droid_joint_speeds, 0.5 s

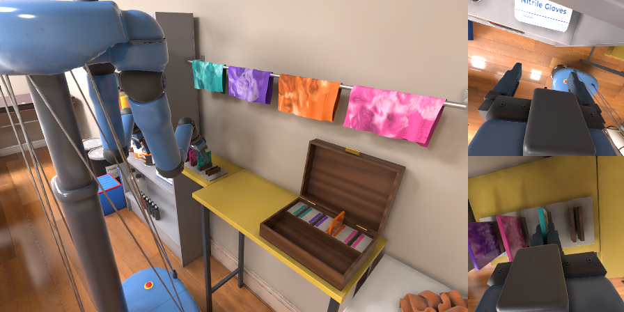R joints -50 18 86 -17 -86 43, 476 148 68, 42 4 -91, 9 -100 0, 12. L joints 60 -9 119 12 -100 -47, 281 479 52, 25 5 -97, 18 -98 0, 94. Torso joints 755. Base. Camera -179 -928 693, 56 70 -44, 79 -62 1

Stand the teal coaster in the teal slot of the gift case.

[0.00, 0.01, 0.12, 0.00, -0.13, -0.04, 1.00, 0.00, 0.00, 0.00, 0.00, 0.00, 0.00, 0.00, 0.000, 0.000, 0.000, 0.000]
